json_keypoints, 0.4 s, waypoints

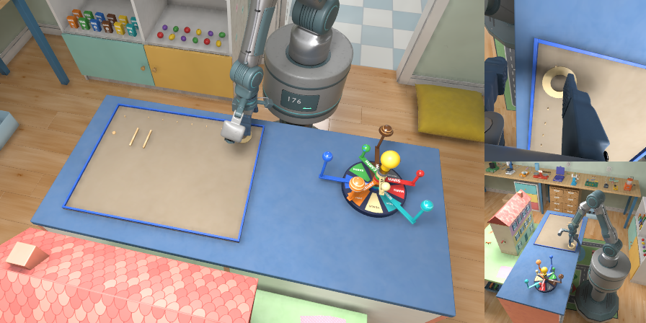R 397 -159 46, 5 0 -100, 100 -4 5, 86. Base. Camera 1154 13 1009, -54 -14 -83, -22 97 -1
{"arm": {"points": [391.9, -158.8, 165.9, 344.6, -156.1, 43.6, 450.4, -160.9, 48.5]}, "base": [0.0, 0.0, 0.000]}

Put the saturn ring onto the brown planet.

{"arm": {"points": [394.0, -155.6, 166.6, 356.4, -172.8, 43.3, 446.2, -129.4, 50.4]}, "base": [-0.1, 0.2, 0.000]}
